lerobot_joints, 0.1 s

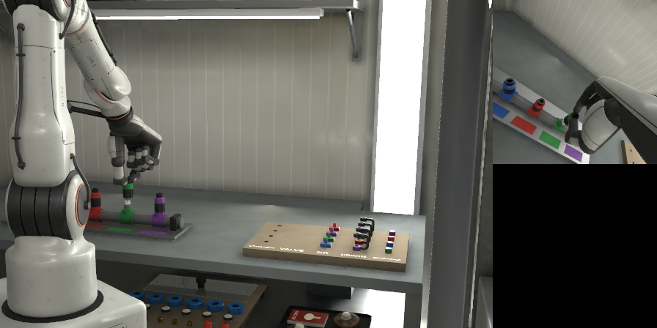R joints -42 -5 127 -25 27 20, 447 334 112, 0 0 -100, 87 49 -1, 7, tips 25 47 154, 25 85 157, 9 64 89, -14 61 80, -31 60 72. Torso joints 459. Base. Camera -445 -993 472, 69 70 -19, 71 -70 1
{"j1.pos": -41.5, "j2.pos": -5.4, "j3.pos": 126.8, "j4.pos": -25.2, "j5.pos": 27.2, "j6.pos": 19.6, "grip.pos": 5, "thumb_x.pos": 24.9, "thumb_y.pos": 46.7, "thumb_z.pos": 154.3, "index_x.pos": 25.0, "index_y.pos": 85.4, "index_z.pos": 157.5, "middle_x.pos": 9.4, "middle_y.pos": 64.4, "middle_z.pos": 88.8, "ring_x.pos": -14.1, "ring_y.pos": 61.3, "ring_z.pos": 79.6, "little_x.pos": -31.0, "little_y.pos": 59.7, "little_z.pos": 72.4, "t1.pos": 458.6, "forward.pos": 0.0, "left.pos": 0.0, "turn_left.pos": 0.0}

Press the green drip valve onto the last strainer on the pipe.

{"j1.pos": -41.6, "j2.pos": -4.9, "j3.pos": 127.3, "j4.pos": -25.8, "j5.pos": 26.1, "j6.pos": 20.9, "grip.pos": 0, "thumb_x.pos": 25.0, "thumb_y.pos": 55.8, "thumb_z.pos": 150.3, "index_x.pos": 26.6, "index_y.pos": 75.4, "index_z.pos": 152.5, "middle_x.pos": 9.4, "middle_y.pos": 64.4, "middle_z.pos": 88.7, "ring_x.pos": -14.3, "ring_y.pos": 61.7, "ring_z.pos": 79.3, "little_x.pos": -30.3, "little_y.pos": 59.3, "little_z.pos": 72.9, "t1.pos": 458.6, "forward.pos": -0.2, "left.pos": 0.0, "turn_left.pos": 0.0}
